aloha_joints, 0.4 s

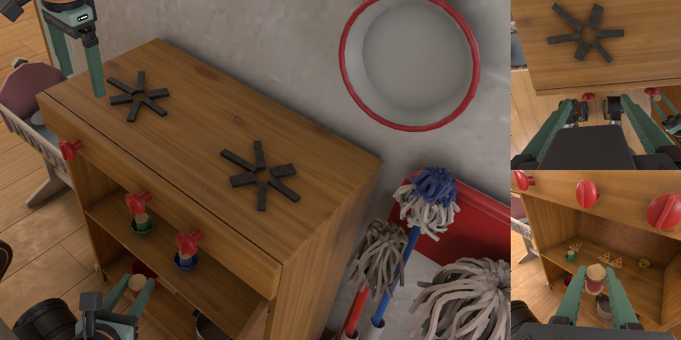R joints 10 100 -86 131 -97 -45 -32, 289 -289 565, 81 46 -38, 50 -87 1, 30. L joints 112 2 -86 75 110 -100 76, 408 -47 805, 0 0 -100, 0 -100 0, 80. Torso joints 40. Camera 58 -686 1283, 57 42 -71, 64 -76 6
[1.948, 0.027, -1.493, 1.312, 1.918, -1.746, 1.332, 1.00, 0.166, 1.742, -1.496, 2.293, -1.697, -0.783, -0.552, 0.38, 0.040]

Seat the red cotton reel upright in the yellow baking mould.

[1.964, 0.022, -1.487, 1.293, 1.930, -1.759, 1.324, 1.00, 0.173, 1.768, -1.496, 2.316, -1.696, -0.779, -0.545, 0.00, 0.021]
